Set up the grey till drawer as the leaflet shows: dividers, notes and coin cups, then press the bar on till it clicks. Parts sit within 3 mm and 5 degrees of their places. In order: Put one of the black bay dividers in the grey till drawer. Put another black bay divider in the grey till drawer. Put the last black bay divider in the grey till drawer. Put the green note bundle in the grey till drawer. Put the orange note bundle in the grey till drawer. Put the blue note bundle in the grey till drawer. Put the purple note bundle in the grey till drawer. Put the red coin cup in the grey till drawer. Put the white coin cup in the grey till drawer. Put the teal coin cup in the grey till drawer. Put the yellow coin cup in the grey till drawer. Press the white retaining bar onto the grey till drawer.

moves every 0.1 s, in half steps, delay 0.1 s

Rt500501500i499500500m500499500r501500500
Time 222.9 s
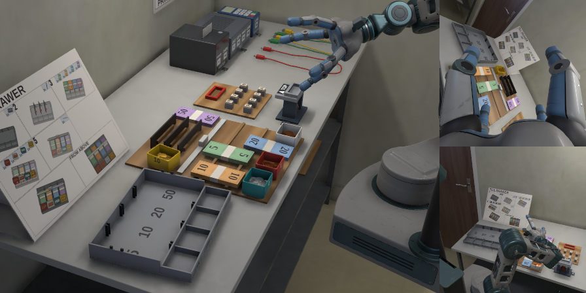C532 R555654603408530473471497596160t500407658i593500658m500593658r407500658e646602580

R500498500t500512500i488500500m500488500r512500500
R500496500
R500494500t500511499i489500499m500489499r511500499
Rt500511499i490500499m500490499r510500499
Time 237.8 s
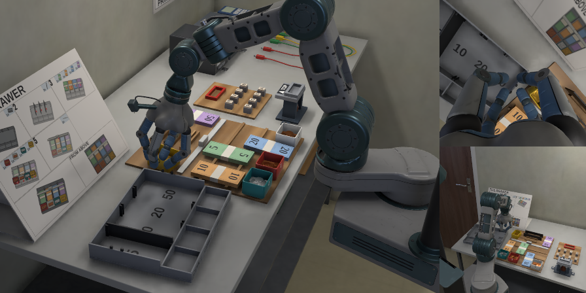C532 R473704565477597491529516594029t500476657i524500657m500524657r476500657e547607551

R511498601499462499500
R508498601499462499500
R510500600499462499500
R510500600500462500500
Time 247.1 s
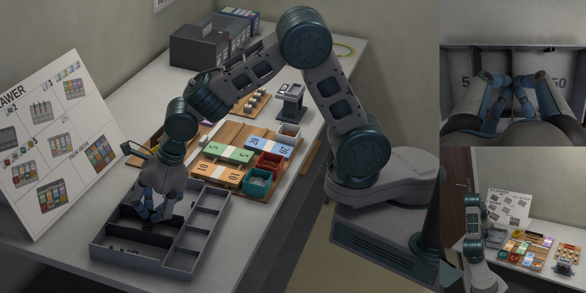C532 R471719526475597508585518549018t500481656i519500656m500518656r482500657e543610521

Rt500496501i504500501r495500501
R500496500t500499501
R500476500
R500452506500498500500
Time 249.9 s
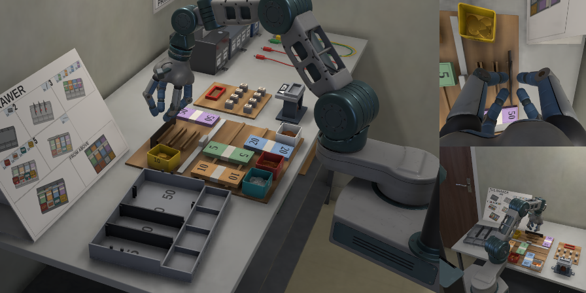C532 R471706621478597491461500592030t500475657i525500657m500525657r475500657e541621589

hold
hold
R499514499
R499528499
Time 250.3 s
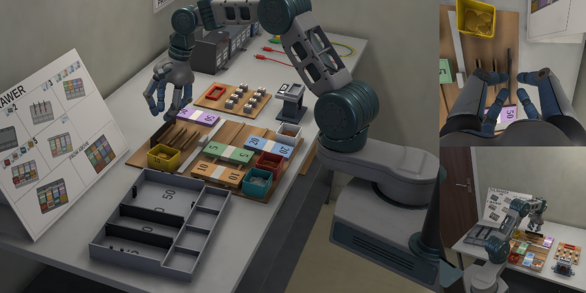C532 R471707621477597491461499592030t500475657i525500657m500525657r475500657e541621589

R499538499499500499500
R500540500
R500536500
R501530499
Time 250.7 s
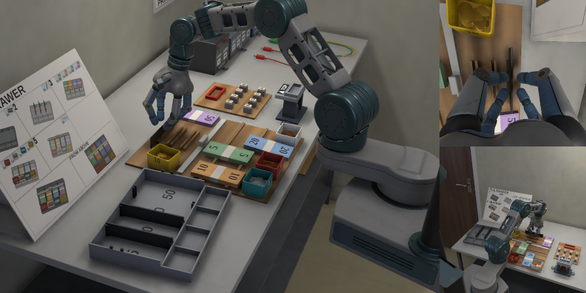C532 R471716621478597490461500592030t500475657i525500657m500525657r475500657e539624590

R500516500
hold
R500500500
Rt500506500i495500500m500494500r506500500
Rt500503500i498500500m500498500r502500500
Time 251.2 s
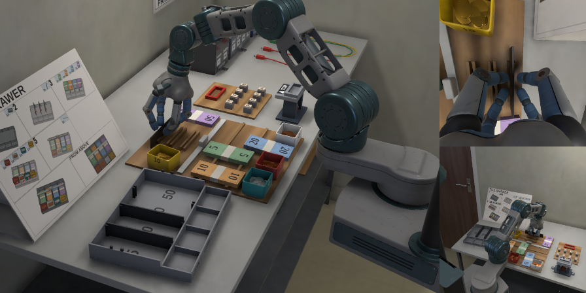C532 R471718621478597490461500592030t500475657i524500657m500525657r475500657e538624590

Rt500504498i494500498m500493497r507500497
Rt500505500i496500500m500495500r505500500
Rm500496501r501500501
Ri498500501r498500501
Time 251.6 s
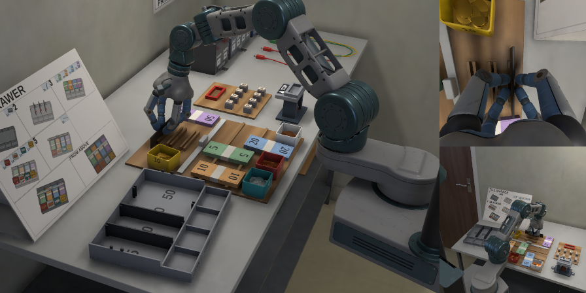C532 R471718621478597490461500592017t500482657i519500657m500518657r480500657e538624590

Rt500504500i497500501m500496501
Ri496500501m500496500
Rt500501499i499500499m500498499r503500499
Rt500504498i495500497m500494497r509500497
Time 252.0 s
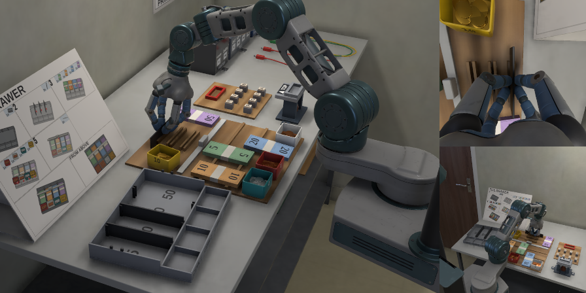C532 R471718621478597490461500592010t500486658i516500658m500515658r478500658e538624590

Rt500507496i491500494m500490494r513500494
Rt500507496i490500494m500489494r513500494
Ri491500496
Rt500506497i493500496
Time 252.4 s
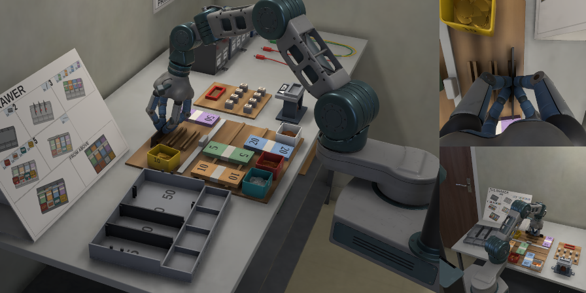C532 R471718621478597490461500592007t500487656i514500655m500513656r486500655e538624590

Rt500505498i494500497m500493496r504500498
Rt500504498i496500498m500495497r502500499
hold
R500498500t500504498
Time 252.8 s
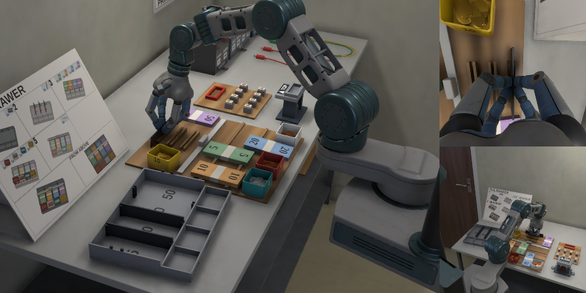C532 R471718621478597490461500592007t500487656i514500656m500513656r486500655e538624590

R500484500
R500468500
R502444496500504500500
R501432486500508500500
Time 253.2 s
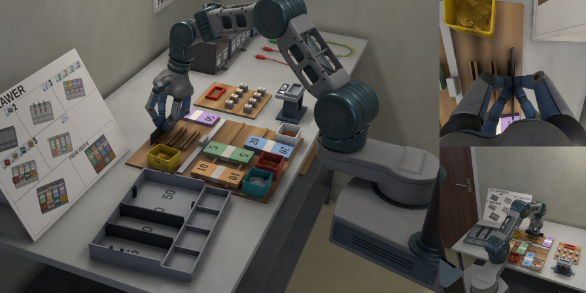C532 R471713621478597491461500592007t500487656i514500656m500513656r485500655e540622589

R503442465497518500500
R505464444496530498500i495499498m501493497r505500498
R507484434496536498500m501494497r504500498
R509492430494536497500t500505498i494499498m501493497r505500498
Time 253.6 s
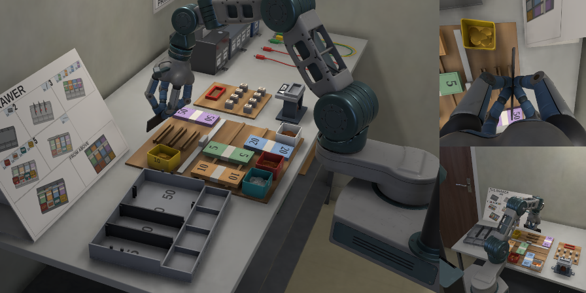C532 R471703612477597492477502597007t500487656i514500656m500513656r486500655e543614579

R507498431494536497500t500506497i493499497m501492496r506499497
R507500431496538496500i493499496m501491496r507499497
R506500429496538496500i493499496m501491496
R507500431496536498500i493499496m501492496r507499497
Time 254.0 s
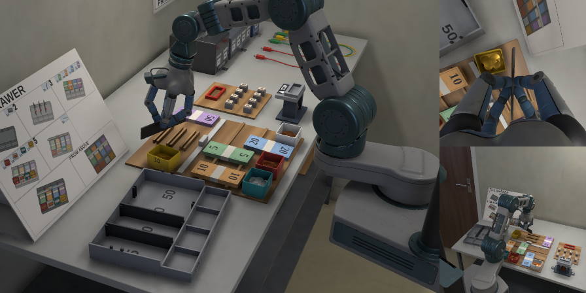C532 R472702597477597496504506600006t500487656i514500656m500513656r486500655e545610567

R507500434496536498500i493499497m501492496r507499497e510486440
R507500431496536496500i493499497m502492496
R506500429496536496500i493499497m502492496r507499496
R506500432496536498500i493499496m502492495r507499496
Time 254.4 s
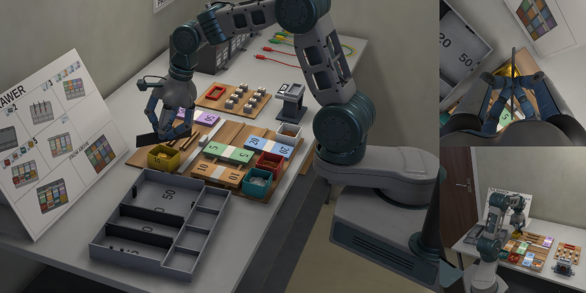C532 R474702583478597499531508595006t500487656i514500656m500513656r486500655e547607556

R509500432496536498500i493499496m502492496r507499496
R509500430497536497500i493499496m502492496r507499496
R507500431496538496500i493499496m502492496r507499496
R506500432494538497500i493499497m502492496r507499496
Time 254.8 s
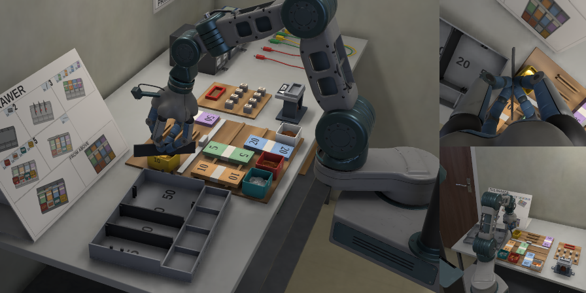C532 R475703568479598502555510583006t500487656i514500656m500513656r486500655e549605545

R506500432496536498500i493499497m502492496r507499496
R507500431496536498500i493499497m502492496r507499497
R507504431496536498500i493499496m502492496r507499496
R507508434497536497500i493499496m502492496r507499496
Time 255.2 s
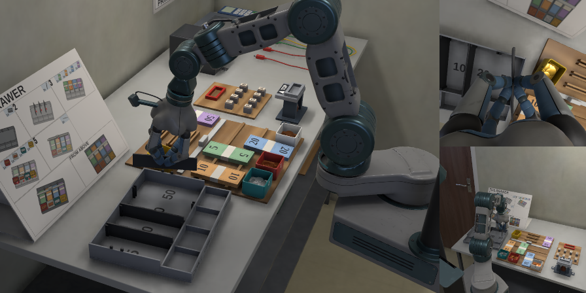C532 R476703554481598504576512564006t500487656i514500656m500513656r486500655e550605536

R505518446497530497500i493499496m502492496r507499496
R505526461496520498500i493499496m502492496r507499496
R502520482497510500500i493499497m502492496r507499497
Rt501505498i494499498m502494498r505499498
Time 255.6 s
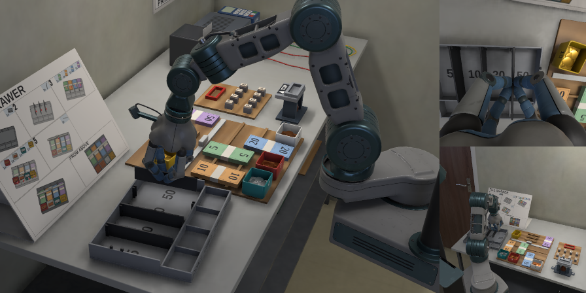C532 R477707544483598505587512548006t500487656i514500655m500513656r486500655e549605531

R501500499500500500500t501504498i496499498m502496498r503499498
Ri496499498m502496498r503499498
R500500500501500499500i496499498m503496498r504499498
R497508500505498493500i496499498m503496498r504499498
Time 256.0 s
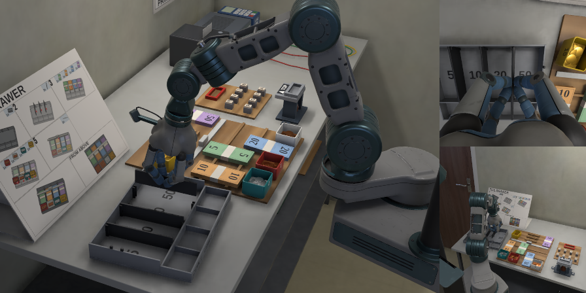C532 R477707544483598505587512548007t500487656i514500656m500513656r486500655e549606531

R494516500506494489500i495499498m503496498r504499498
R496520501506496492500t501504498i495499498m503496498r504499498
R499518501t501504498i495499498m503496498r504499498
R496516501t501504498i495499498m503496498r504499498
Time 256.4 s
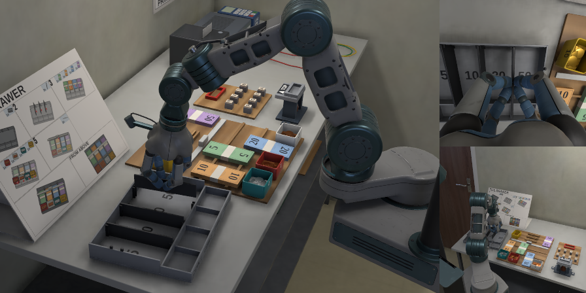C532 R476711544489599508586506550007t500487656i514500656m500513656r486500655e544608531

R491514502t501504498i495499498m503496498r504499498
R494516503t501504498i495499498m503496498r504499498
R499518501t501504498i495499498m503496498r504499498
R500522500t501504498i495499498m503496498r504499498
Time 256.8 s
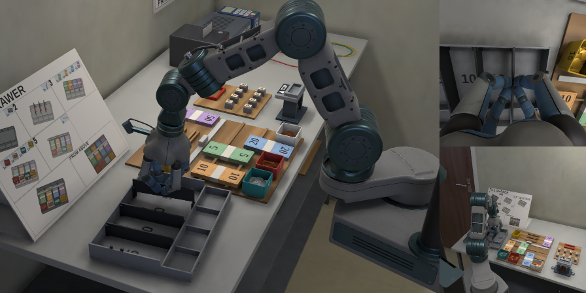C532 R475714544489599508586505550007t500487656i514500656m500513656r486500655e542609531

R503524500t501504498i496499498m503495498r504499498
R503520500t501504498i496499498m503495498r503499498
R503514500t501504498i496499498m503495498r503499499
R500508500t501504498i496499497m503495497r503499498
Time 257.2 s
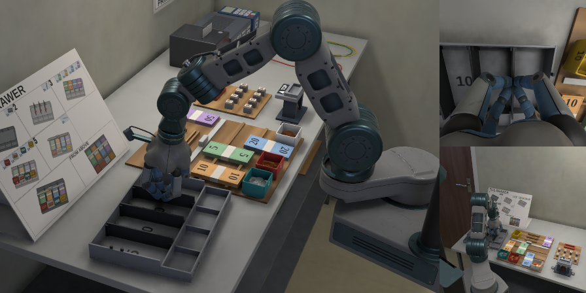C532 R476718544489599508586506550007t500487656i514500656m500513657r486500655e540610531

Rt501505498i495499497m503495497r504499498
Rt501505498i494499498m503494497r505499498
Rt501506497i493499497m503492496r506499497
Rt501505498i494499498m502494497r505499498
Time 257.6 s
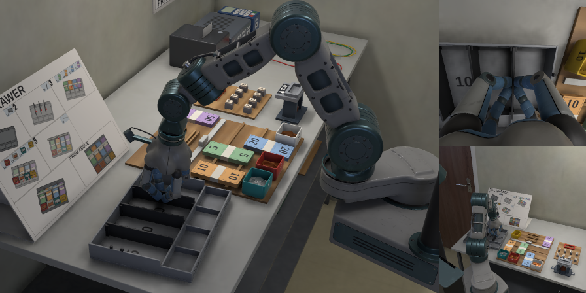C532 R476718544488599508586506550007t500488656i514500656m500513656r486500655e540610531

Rt500502499i498500499m501498499r502500499
Rt500499500i501500500m500501500r499500500
Rt500497500i504500500m500503500r496500500
Rt500495500i505500500m500505500r494500500
Rt500491501i508500501m500508501r491500502
Rt500492501m500507501
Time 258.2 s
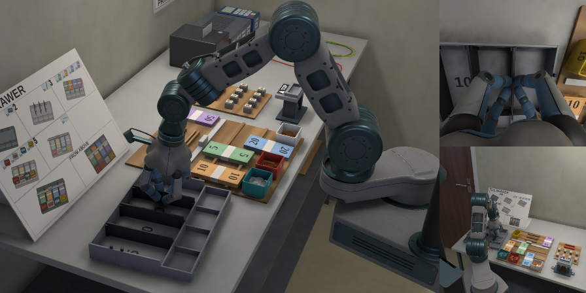C532 R476719544489599508586506550017t500482656i519500656m500518657r480500655e540611531

Rt500496501i503500501r498500502
R500496500r500500501
R501474501
R507448507499498499500
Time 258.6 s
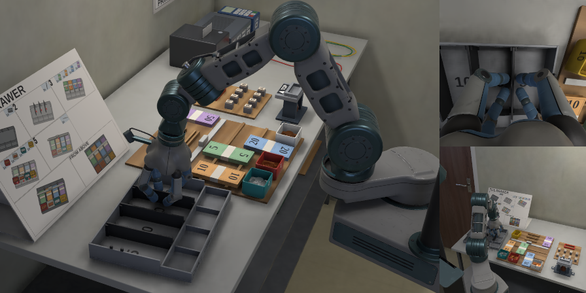C532 R476717544489599508586506550026t500478657i522500657m500523657r478500657e541610531

R525438534499488496500i501500500
R545448564499478496500t500493500i507500500m500506500r493500500
R560468586497470494500t500481500i519500500m500518500r482500500
R565486592498468491500t500472500i529500500m500529500r471500500
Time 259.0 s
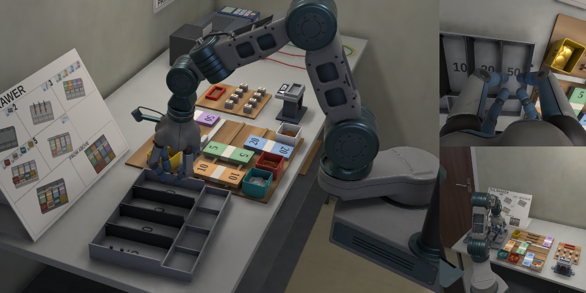C532 R484707555490599506578504562040t500470657i529500657m500529657r471500657e551604537

R567496593498468491500t500467500i534500500m500534500r466500500
R568498595498468491500
R568498595498466491500
R568498595498466491500
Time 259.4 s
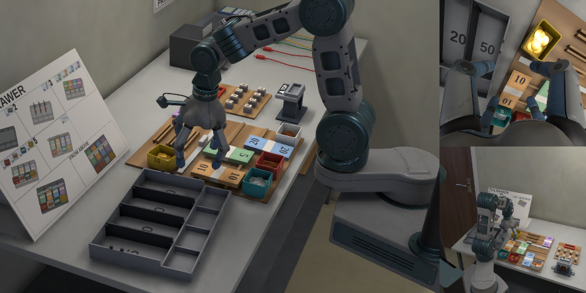C532 R499706575495600502561501579104t500438657i561500657m500561658r439500657e558602547

R567500593499468493500
R564502591499470493500
R552510572499474493500
R536518551499482496500
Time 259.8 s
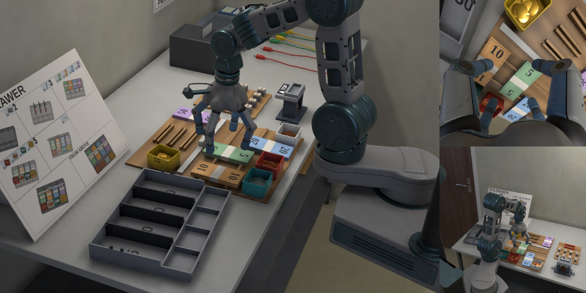C532 R513707592499600500542500591106t500437657i563500657m500562657r438500657e562602556

R519514526500492497500
hold
hold
hold
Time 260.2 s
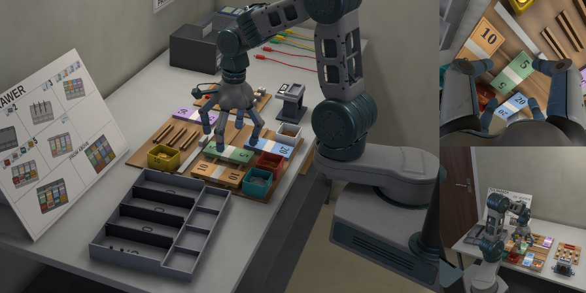C532 R515708596500600500539500592106t500437657i563500657m500562657r438500657e561602559

R500522500
R500542500500498500500
R500546500
R500538500
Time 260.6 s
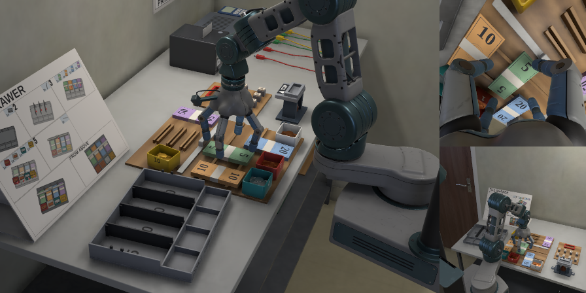C532 R515715596500600500538500592106t500437657i563500657m500562657r437500657e558603562

R500522500
R500508500
hold
Rt500505500i494500500m500495500r506500500
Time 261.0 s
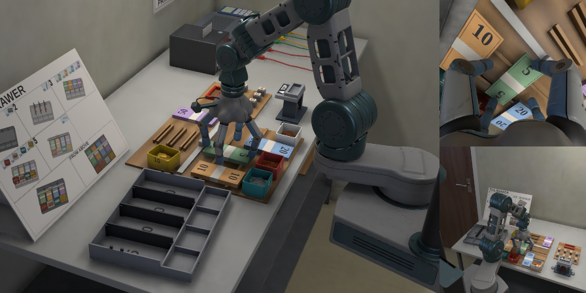C532 R515718596500600500538500592106t500437657i563500657m500562657r437500657e557604563

hold
Rt500505500m500495500
Rt500505500i494500500m500495500r506500500
Rm500496500
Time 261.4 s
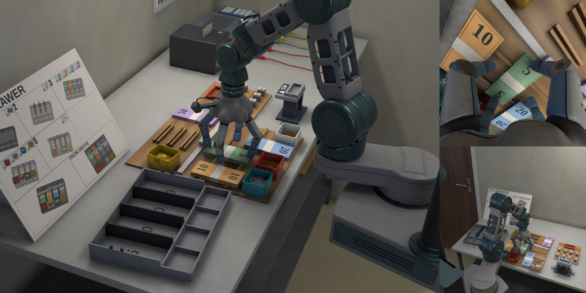C532 R515718596500600500538500592095t500443657i560500657m500557658r440500657e557604563

Rt500503500i499500500r505500500
Rt500501500i498500500r502500500
Rt500504499i492500500m500494499r508500500
Rt500509499i484500499m500486498r515500499
Rt500513498i477500497m500480496r522500497
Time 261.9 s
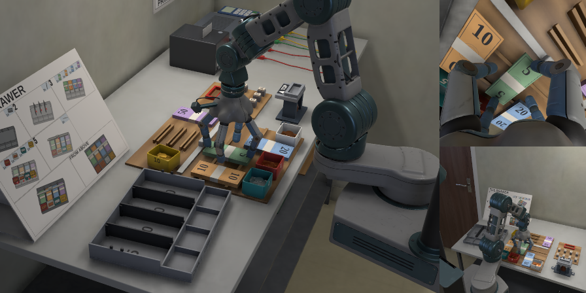C532 R515718596500600500538500592081t500450657i559500657m500549657r441500657e557604563

Rt500497501i494500501m500504501r505500501
Rt500492501i493500500r506500500
Ri492500500m500513502r507500500
R500504500i491500500r509500500
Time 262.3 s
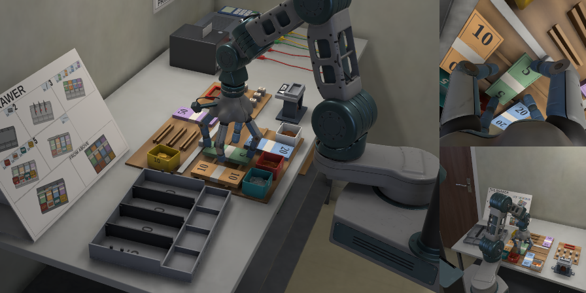C532 R515718596500600500538500592085t500447657i559500657m500551657r441500657e557604563

Ri490500500
R500496500i489500500r511500500
R500482500i488500500r512500500
R499456499i487500499
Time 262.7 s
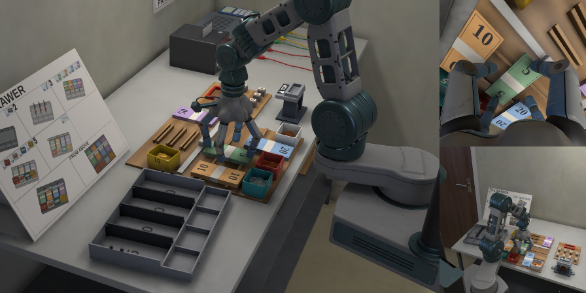C532 R515716596500600500538500592088t500446657i559500658m500553657r441500658e558603562

R497430494i486500499r514500499
R486428472i485500498
R469448439500498500500i484500498r516500498
R456472413t500496500i488500498m500504500r512500498
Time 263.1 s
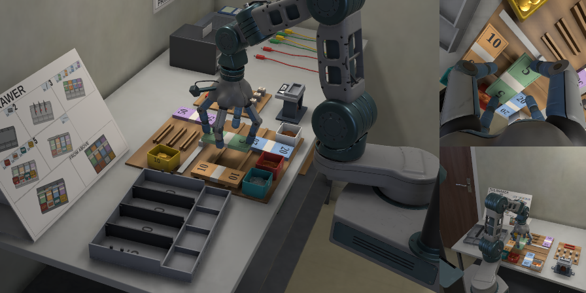C532 R512703590500600500538500593088t500446657i559500658m500554657r441500658e563601554

R449490403499498499500
R449500403499496499500i487500498r513500498
R449502403500496500500
R451502402
